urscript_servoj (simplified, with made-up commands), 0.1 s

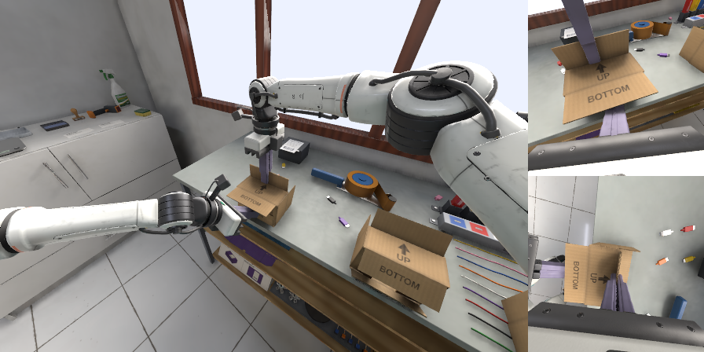R joints 108 2 -120 47 -58 82 -11, 597 -70 123, 2 -1 -100, 75 -66 2, 2. L joints 82 36 -101 109 -132 34 41, 522 -25 47, 46 -61 -65, -80 -61 0, 0. Torso joints 317. Base. Head -7 38. Camera 155 -10 479, 78 -9 -61, -12 -99 0
right: servoj([1.8902, 0.0411, -2.0966, 0.8284, -1.0086, 1.4369, -0.1916])
right: rq_move(251)
left: servoj([1.4374, 0.6326, -1.7605, 1.9093, -2.3002, 0.5959, 0.7175])
left: rq_move(255)
set_torso([0.317])
set_base([0.000, 0.000, 0.0000])
set_head([-0.1200, 0.6613])

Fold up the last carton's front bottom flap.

right: servoj([1.8808, 0.0456, -2.0938, 0.8403, -1.0009, 1.4286, -0.1907])
right: rq_move(255)
left: servoj([1.4381, 0.6598, -1.7517, 1.9446, -2.3128, 0.6041, 0.7250])
left: rq_move(254)
set_base([0.000, 0.000, -0.0001])
